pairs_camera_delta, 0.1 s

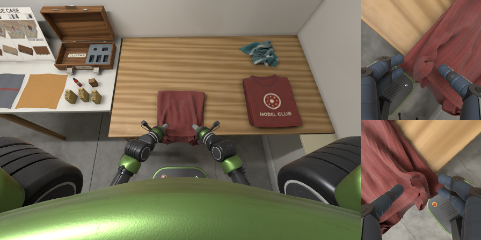R 109 63 845, -1 -4 100, 77 64 3, 55, tips 0 -37 146, 12 36 147, -12 36 147. L -110 60 845, -1 -5 100, 76 -65 -2, 56, tips 0 37 145, 12 -35 146, -12 -36 146. Base. Head 0 68. Camera 886, 0 -37 -93

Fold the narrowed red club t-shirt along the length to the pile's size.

R: position x=+7 y=+0 z=-20 rotation rx=+0.0 ry=+0.6 rz=-3.6 grip=+1 thumb thumb_x=+0 thumb_y=+0 thumb_z=+0 index index_x=+0 index_y=+0 index_z=+0 middle middle_x=+0 middle_y=+1 middle_z=+0 | L: position x=-7 y=+0 z=-19 rotation rx=-0.5 ry=-0.2 rz=+3.4 grip=-1 thumb thumb_x=+0 thumb_y=+0 thumb_z=+0 index index_x=+0 index_y=+0 index_z=+0 middle middle_x=+0 middle_y=+0 middle_z=+0 | base forward=+0 left=+0 turn_left=+0.0 | head pan=+0.0 tilt=-0.1
